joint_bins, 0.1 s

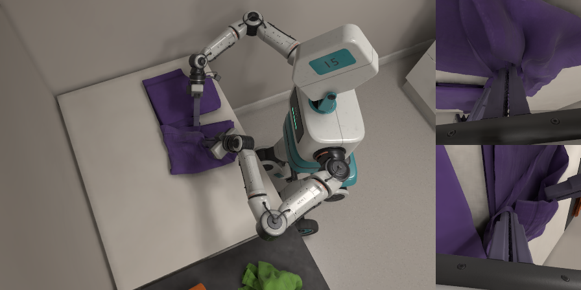R joints 92 50 -98 90 -45 53 -154, 519 -92 841, 5 77 -64, 4 64 77, 2. L joints 95 40 -91 122 -113 60 -134, 482 15 861, 47 -44 -77, 69 72 0, 3. Torso joints 210. Base. Camera 560 737 2243, -8 -45 -89, -100 6 6

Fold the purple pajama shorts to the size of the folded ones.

128 129 128 129 128 127 129 0 128 128 128 128 128 128 128 4 128 128 128 128
